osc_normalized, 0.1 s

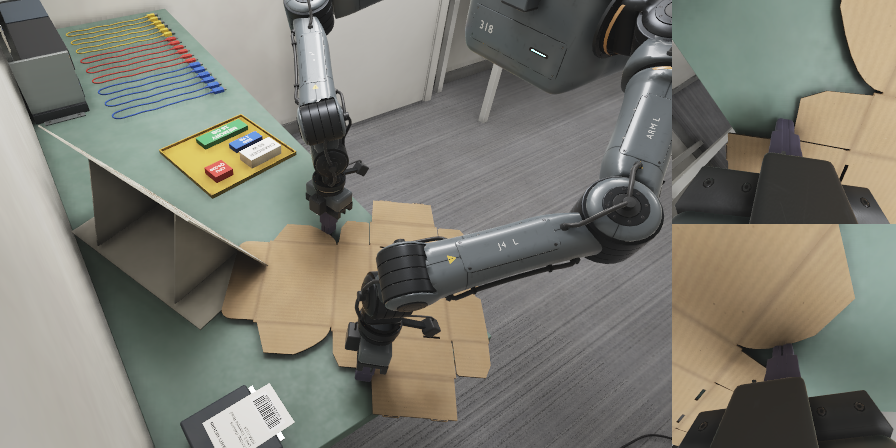R 454 -79 832, -3 -1 -100, 26 -97 0, 0. L 596 261 834, 14 1 -99, -61 -79 -9, 0. Base. Camera 891 580 1622, -41 -59 -70, -84 54 3

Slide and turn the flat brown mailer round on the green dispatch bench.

[0.000, 0.000, 0.000, 0.000, 0.000, 0.000, 0.89, 0.000, 0.000, 0.000, 0.000, 0.000, 0.000, 0.99, 0.000, 0.000, 0.000]
